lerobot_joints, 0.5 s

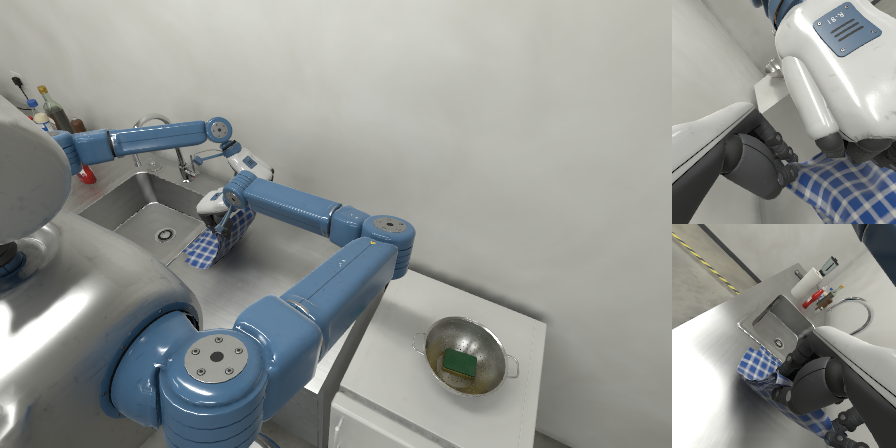R joints 71 12 -95 97 65 -45 -3, 585 240 236, 13 2 -99, 0 100 2, 0, tips 22 52 177, 34 71 178, 10 73 179, -14 61 79, -31 60 72. L joints 64 47 -74 87 104 -64 -59, 725 204 253, -1 0 -100, 0 100 0, 0, tips 24 -47 175, 34 -65 176, 5 -62 175, -14 -61 80, -31 -60 72. Torso joints 641. Camera -10 -437 1149, 63 29 -72, 45 -89 3
{"right_j1.pos": 71.5, "right_j2.pos": 12.2, "right_j3.pos": -94.7, "right_j4.pos": 97.4, "right_j5.pos": 64.9, "right_j6.pos": -45.2, "right_j7.pos": -3.0, "right_grip.pos": 0, "right_thumb_x.pos": 21.7, "right_thumb_y.pos": 51.7, "right_thumb_z.pos": 177.4, "right_index_x.pos": 34.2, "right_index_y.pos": 71.3, "right_index_z.pos": 178.4, "right_middle_x.pos": 10.1, "right_middle_y.pos": 72.7, "right_middle_z.pos": 178.5, "right_ring_x.pos": -14.2, "right_ring_y.pos": 60.9, "right_ring_z.pos": 79.2, "right_little_x.pos": -31.2, "right_little_y.pos": 59.5, "right_little_z.pos": 72.0, "left_j1.pos": 64.0, "left_j2.pos": 46.6, "left_j3.pos": -74.1, "left_j4.pos": 87.5, "left_j5.pos": 104.0, "left_j6.pos": -64.3, "left_j7.pos": -59.0, "left_grip.pos": 0, "left_thumb_x.pos": 24.5, "left_thumb_y.pos": -47.1, "left_thumb_z.pos": 174.9, "left_index_x.pos": 34.3, "left_index_y.pos": -65.3, "left_index_z.pos": 176.3, "left_middle_x.pos": 4.6, "left_middle_y.pos": -62.4, "left_middle_z.pos": 174.7, "left_ring_x.pos": -14.2, "left_ring_y.pos": -61.2, "left_ring_z.pos": 79.6, "left_little_x.pos": -31.2, "left_little_y.pos": -59.7, "left_little_z.pos": 72.3, "t1.pos": 641.2}

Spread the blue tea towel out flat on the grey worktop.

{"right_j1.pos": 69.9, "right_j2.pos": 18.5, "right_j3.pos": -97.1, "right_j4.pos": 100.2, "right_j5.pos": 64.5, "right_j6.pos": -42.1, "right_j7.pos": -5.9, "right_grip.pos": 0, "right_thumb_x.pos": 25.5, "right_thumb_y.pos": 88.9, "right_thumb_z.pos": 161.6, "right_index_x.pos": 28.6, "right_index_y.pos": 53.4, "right_index_z.pos": 170.6, "right_middle_x.pos": 7.4, "right_middle_y.pos": 55.1, "right_middle_z.pos": 168.5, "right_ring_x.pos": -14.4, "right_ring_y.pos": 61.0, "right_ring_z.pos": 79.1, "right_little_x.pos": -30.4, "right_little_y.pos": 58.9, "right_little_z.pos": 72.8, "left_j1.pos": 63.0, "left_j2.pos": 41.1, "left_j3.pos": -77.2, "left_j4.pos": 86.1, "left_j5.pos": 100.7, "left_j6.pos": -59.4, "left_j7.pos": -56.1, "left_grip.pos": 0, "left_thumb_x.pos": 25.1, "left_thumb_y.pos": -75.1, "left_thumb_z.pos": 164.6, "left_index_x.pos": 28.4, "left_index_y.pos": -53.6, "left_index_z.pos": 171.2, "left_middle_x.pos": 6.7, "left_middle_y.pos": -54.5, "left_middle_z.pos": 169.3, "left_ring_x.pos": -14.4, "left_ring_y.pos": -61.5, "left_ring_z.pos": 79.2, "left_little_x.pos": -30.2, "left_little_y.pos": -59.0, "left_little_z.pos": 72.6, "t1.pos": 639.6}
